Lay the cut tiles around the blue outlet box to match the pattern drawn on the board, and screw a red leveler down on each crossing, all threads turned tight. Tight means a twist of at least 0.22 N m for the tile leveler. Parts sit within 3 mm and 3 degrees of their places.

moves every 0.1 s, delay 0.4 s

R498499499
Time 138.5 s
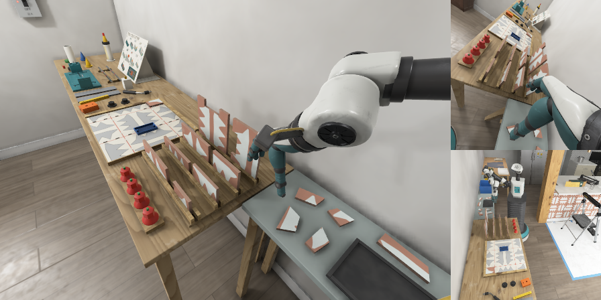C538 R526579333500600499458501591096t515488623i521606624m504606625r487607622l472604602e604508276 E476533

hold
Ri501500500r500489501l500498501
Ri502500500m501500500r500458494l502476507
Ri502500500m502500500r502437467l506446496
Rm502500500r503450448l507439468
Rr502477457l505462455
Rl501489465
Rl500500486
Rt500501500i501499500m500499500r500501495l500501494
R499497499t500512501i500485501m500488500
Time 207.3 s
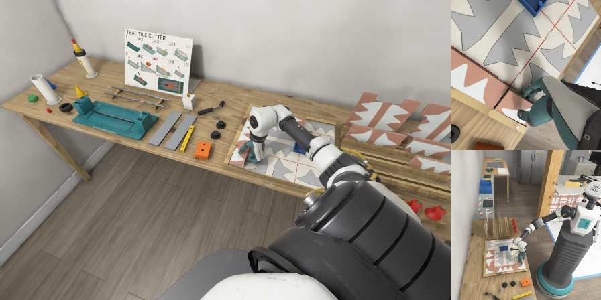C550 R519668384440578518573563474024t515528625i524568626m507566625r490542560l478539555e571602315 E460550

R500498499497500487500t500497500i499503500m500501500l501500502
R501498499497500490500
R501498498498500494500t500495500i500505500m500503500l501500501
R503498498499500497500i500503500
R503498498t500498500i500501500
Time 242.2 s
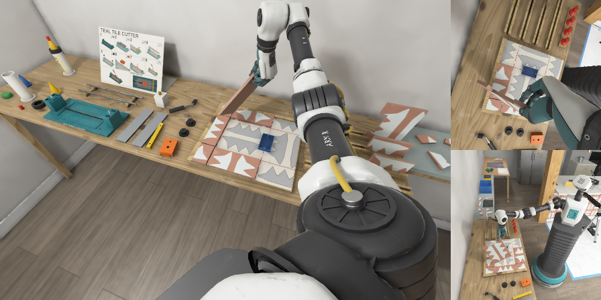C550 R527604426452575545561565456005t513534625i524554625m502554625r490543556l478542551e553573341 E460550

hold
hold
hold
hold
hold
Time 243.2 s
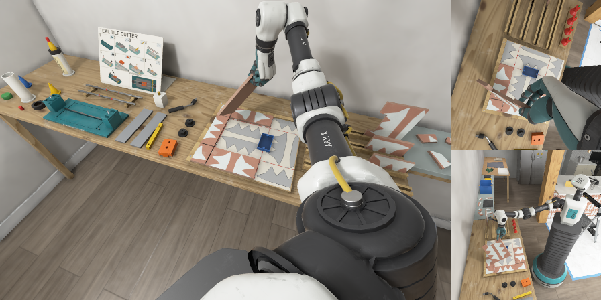C550 R525604426452575545561566456006t513534625i524554625m502554625r490543556l478542551e550573340 E460550

R503504495
hold
hold
hold
Rt502534484m503485493
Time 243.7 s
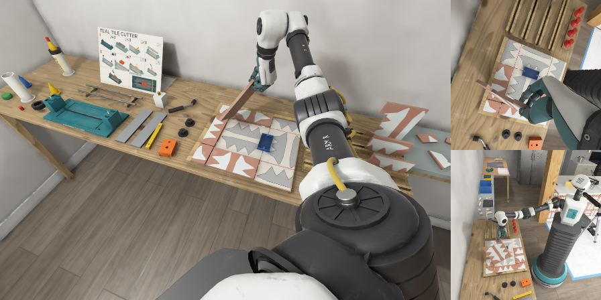C550 R526609424450575543563566459005t513534625i524554625m502554625r490543556l478542551e552576339 E460550

R500497498
R497501497m501487494
R494505496501499502500t504534484i496484493m497491496
R494507495t507534484i496486494m496488495
R498506494i495485493m497486494
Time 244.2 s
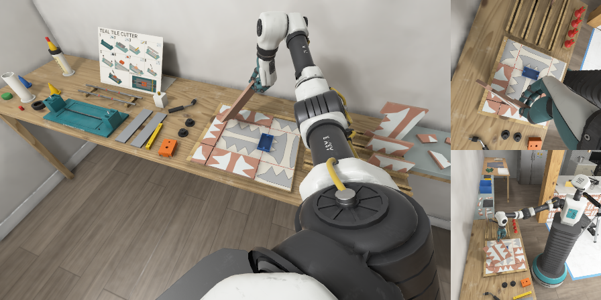C550 R526610424450575543563565459006t513534625i524554625m507555626r490543556l478542551e553576339 E460550

R501506487503500502500t508533484i494485492m497484493
R504508480504500503500t512533484i499489495m497483492
R505511474504501504500
R505513473504501505500t514532484i497488494
R503516474505500505500t515532485i499489495
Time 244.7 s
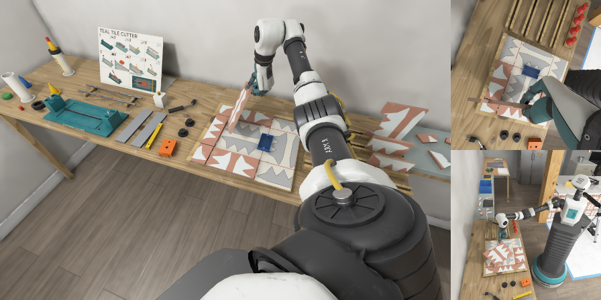C550 R524614423449575543563566460004t506537623i520552624m509559627r490543556l478542551e553578338 E460550

R503517475505499504500m495482491
R502519476504499504500t516532485
R502520477504498504500t517532484i498488495m495481490
R502521479505498504500t518532484m497480489
R502522480505498503500i497488494m500478488
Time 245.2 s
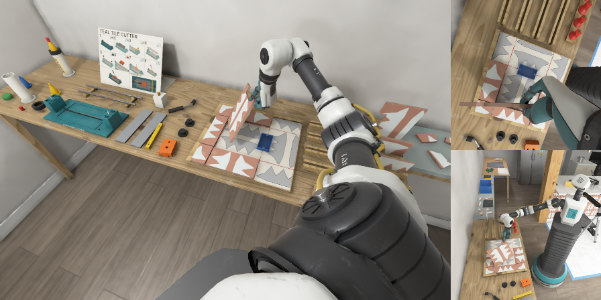C550 R526621412446568549559573465003t507537623i522551624m510559627r490543556l478542551e569583329 E460550

R502523481505498503500i496485493
R502523483505497503500i495483491m501482490
R503524485505497503500
R503525486505497503500i498484493
R503525486505497503500t511532484i502486495m503482490
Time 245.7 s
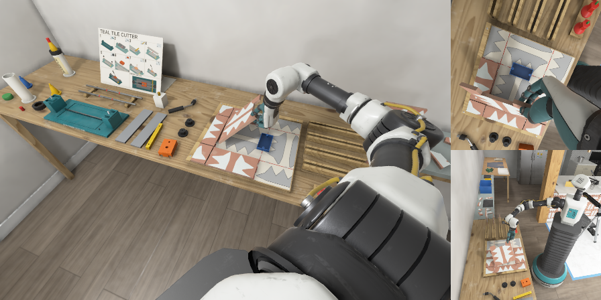C550 R528631401442561554556578472004t513537624i524555625m504557626r490543556l478542551e586575321 E460550

R504525486505496503500t508530485i501482493
R506525488502495504500t503529485i496477489m502486492
R507525491500494506500t501529486i497477490m499487493
R509524494497493507500
R509521497496493507500t500528486m498486492
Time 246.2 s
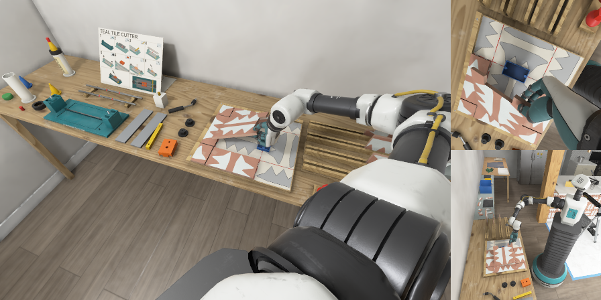C550 R530644393437553557553583482003t521539623i523559626m505554625r490543556l478542551e592563319 E460550

R505511498t500527486i501481492m498484490
R501503498498498502500
Rt498525488i503479492m500483490
Rt498524488i502477490m502482489
R499497499500500499500t496524489m500483490
